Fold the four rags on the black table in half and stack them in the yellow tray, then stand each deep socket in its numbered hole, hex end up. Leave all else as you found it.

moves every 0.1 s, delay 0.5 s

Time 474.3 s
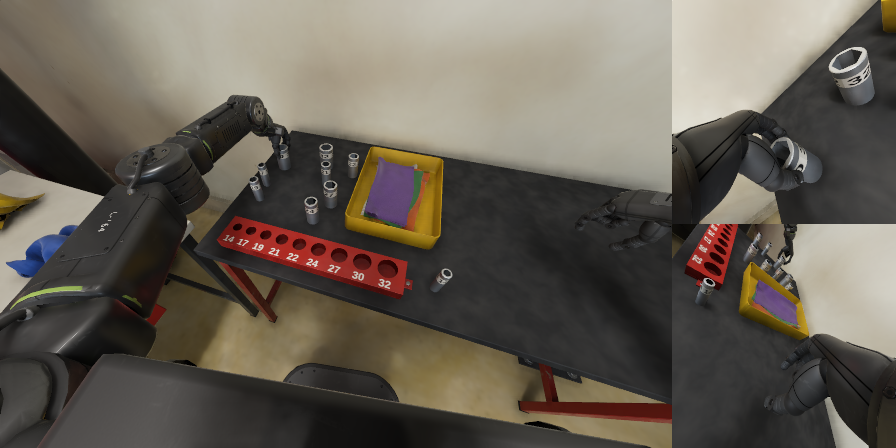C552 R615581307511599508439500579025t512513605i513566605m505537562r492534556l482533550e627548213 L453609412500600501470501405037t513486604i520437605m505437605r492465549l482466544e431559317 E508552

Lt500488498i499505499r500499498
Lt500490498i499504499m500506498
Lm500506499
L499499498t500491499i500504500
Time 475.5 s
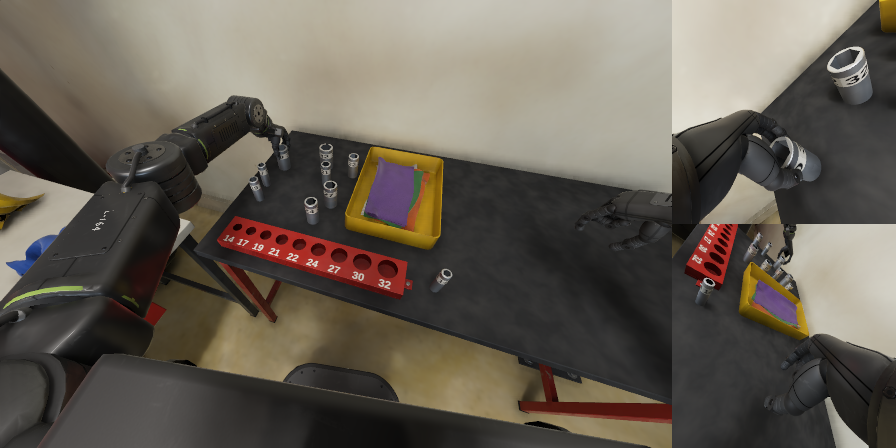C552 R615581307511599508439500579025t512513605i513566605m505537562r492534556l482533550e627548213 L453610411500600501470501405034t513483604i520437605m505436605r491464548l482465543e429558316 E508552

Li498518495
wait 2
L499495498t503466487i498517496m500519494
L499490498
L499482498
L499473498t503468488i498516496m500518493
L500466498t502469489i498515496m500517494
L500460497t502470490i498514496
L502458494t502471490m499516494
L505458490
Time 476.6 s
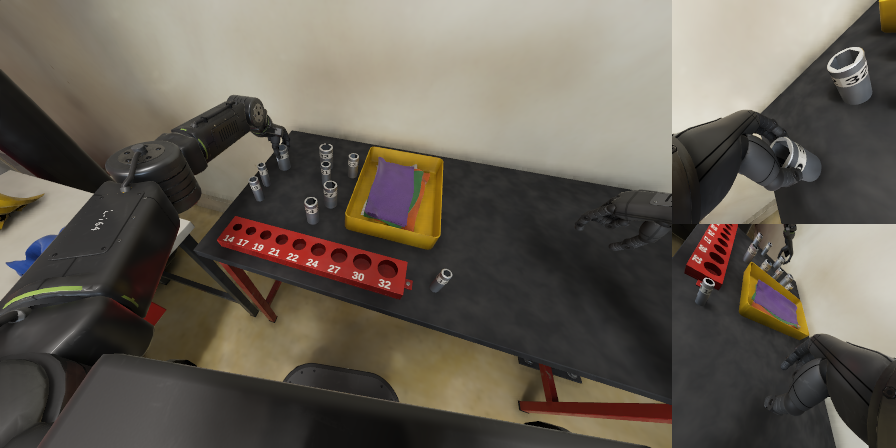C552 R615581307511599508439500579025t512513605i513566605m505537562r492534556l482533550e627548213 L453609411500600500470500405033t513483605i520438605m505437606r492464547l482465543e429558316 E508552

L508461484i499514497
L511465479t503469489i499515497m500517494
L515473473499501500500
L517480469499502500500e477487489
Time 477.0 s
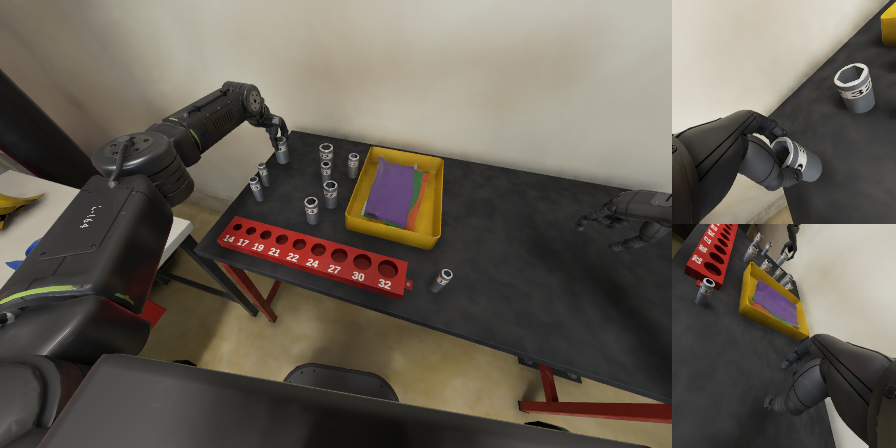C552 R615581307511599508439500579025t512513605i513566605m505537562r492534556l482533550e627548213 L453601411500600501470501405033t513483605i520438605m506437606r492464547l482465543e427554316 E508552

L519488466499503500500e478490489
L520494464500504499500t502471490i498514496m500516494e479493491
L521497463500504499500e481495491
L521498463499504499500t502472491i498513497m500515495
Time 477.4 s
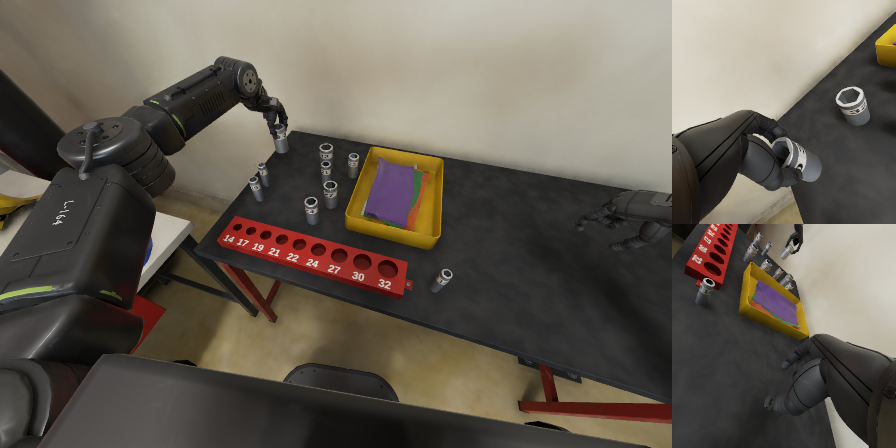C552 R615581307511599508439500579025t512513605i513566605m505537562r492534556l482533550e627548213 L456589407500600501470501405033t513483605i520438605m505437606r492464547l482465543e422548315 E508552

L521498463499504500500
L521498463499504500500t502471490m499516494
L522498463499504500500
L521499463499504500500
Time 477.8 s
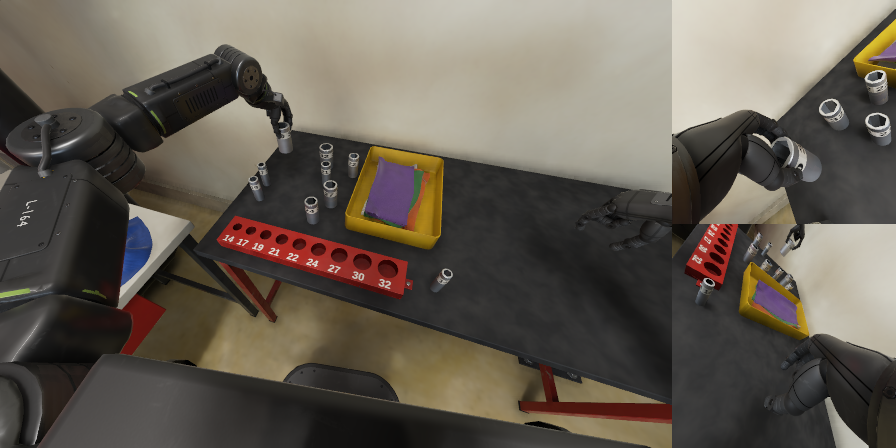C552 R615581307511599508439500579025t512513605i513566605m505537562r492534556l482533550e627549213 L461584399499600501468500405033t513483605i521438605m505437606r492464547l482465543e415544311 E508552

L521499463499504500500t502470490i498514496
L521499463500504499500
L521498463500504499500
L521498463499504499500t502469489i499515497m500517494e496496497
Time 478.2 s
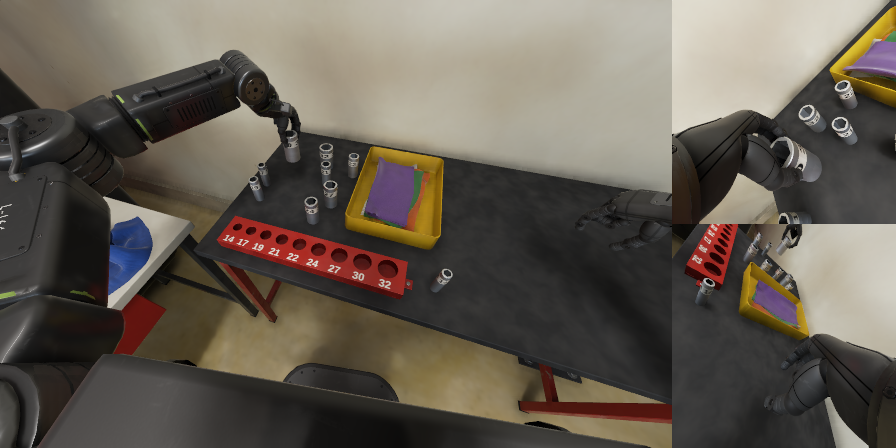C552 R615581307511599508439500579025t512513605i513566605m505537562r492534556l482533550e627548213 L468584387500600501464501407034t513483605i520438605m505437606r492464547l482465543e409543309 E508552

L521498464499504500500t502468488i499516496e499496499
Re500503502 L521498464499504500500t502467488m500518493e500496500
L521498464500504500500t502468488e501495500
L521498464500504500500t502469489i498515496m500517494
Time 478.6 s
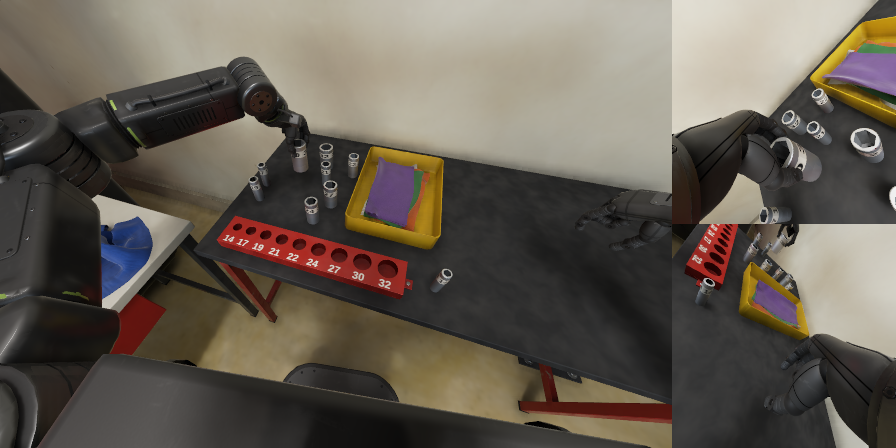C552 R615581307511599508439500579025t512513605i513566605m505537562r492534556l482533550e627548213 L475584376500600500460500408033t513483605i520438605m505437605r492464547l482465543e406543307 E508552

L521498463499504500500
L521498464499504500500
L521498464499504500500
L521498464500504500500
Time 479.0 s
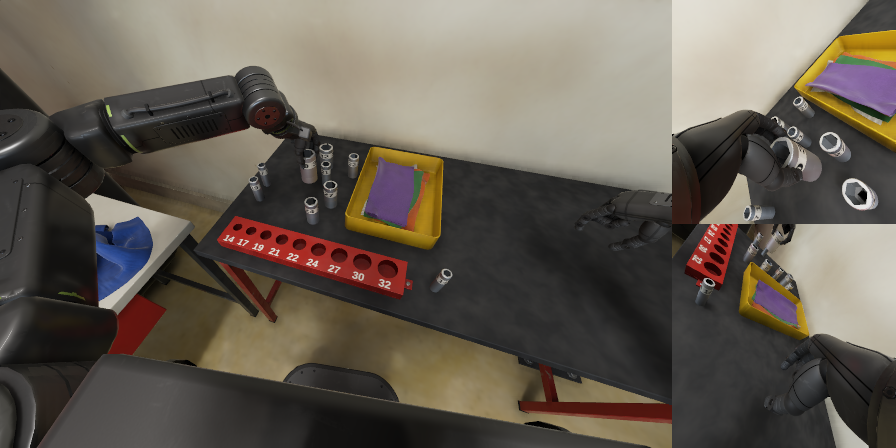C552 R615581307511599508439500579025t512513605i513566605m505537562r492534556l482533550e627549213 L482584365500600500456500410033t513483605i521438605m505437605r492464547l482465543e405542306 E508552

L521498464500504500500t502470490i498514497
L520498464500504500500
L520498464500504499500
L521498463499504499500e513493506
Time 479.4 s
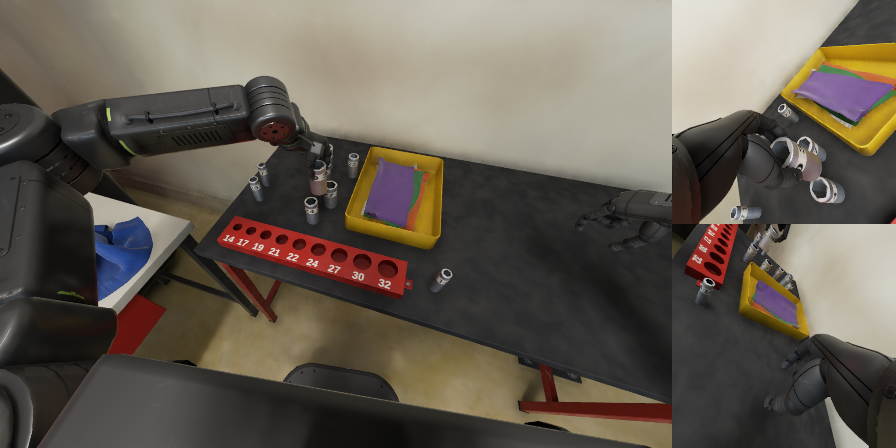C552 R615581307511599508439500579025t512513605i513566605m505537562r492534556l482533550e627549213 L489584354500600500452500412033t513483605i520438605m505437605r492464547l482465543e406541306 E508552

L521498464499504499500t502471490m500516494e515484505
L520498464499504500500e518481505
L520498464500504500500e519484506
L520498463500504500500e522481505
